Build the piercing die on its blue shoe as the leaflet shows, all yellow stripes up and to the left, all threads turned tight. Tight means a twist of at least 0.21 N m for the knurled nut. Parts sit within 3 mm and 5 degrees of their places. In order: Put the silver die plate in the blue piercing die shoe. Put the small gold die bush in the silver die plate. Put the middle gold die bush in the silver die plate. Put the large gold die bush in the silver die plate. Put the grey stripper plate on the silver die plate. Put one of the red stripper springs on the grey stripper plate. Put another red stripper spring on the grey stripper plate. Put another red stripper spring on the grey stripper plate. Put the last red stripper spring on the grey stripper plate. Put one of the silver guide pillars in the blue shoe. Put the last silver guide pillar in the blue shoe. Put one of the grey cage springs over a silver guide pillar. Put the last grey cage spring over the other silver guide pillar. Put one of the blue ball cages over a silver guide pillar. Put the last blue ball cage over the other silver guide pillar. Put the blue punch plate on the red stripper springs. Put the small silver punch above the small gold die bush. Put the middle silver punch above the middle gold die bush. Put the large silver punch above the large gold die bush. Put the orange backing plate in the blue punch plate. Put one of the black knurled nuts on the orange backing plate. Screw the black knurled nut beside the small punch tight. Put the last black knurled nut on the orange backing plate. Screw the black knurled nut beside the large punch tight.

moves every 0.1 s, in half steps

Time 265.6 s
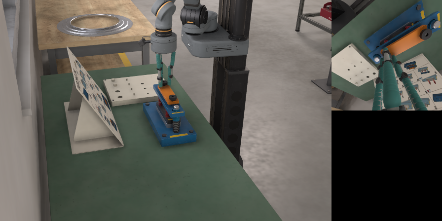C529 R497676631500600499545499411029e517572677

R500500502500502500494
hold
R500500502502508500500
R500500502502544500500
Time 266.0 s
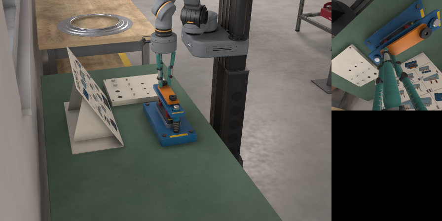C529 R497676631500600500538500408029e517572677

R500500502500582500500
R500500502500600500500
R500500502502604500500
R500500502502604500500e514504493
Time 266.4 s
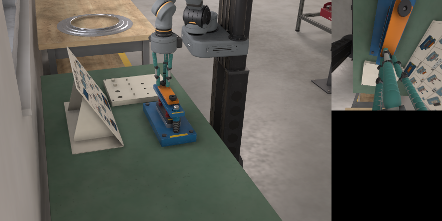C529 R497676631500600500465500406029e519572676

R500500502500604500500
R500500502500604500500
R500500502502604498500
R500500502500606498500
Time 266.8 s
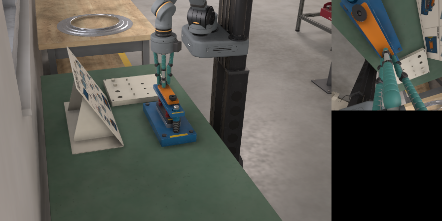C529 R497676631500600500409500459029e521573676

R500500502500604500500
R500500502502604500500
R500502502502604500500
R500502502500604500500e514506495
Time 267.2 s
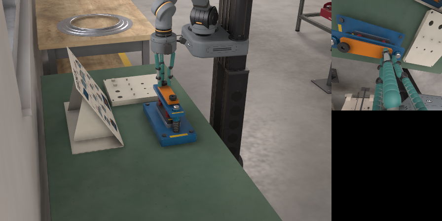C529 R497676631500600500407500536029e523573675

R500502502500604500500
R500502502502604500500
R500502502502604500500
R500502502502604500500
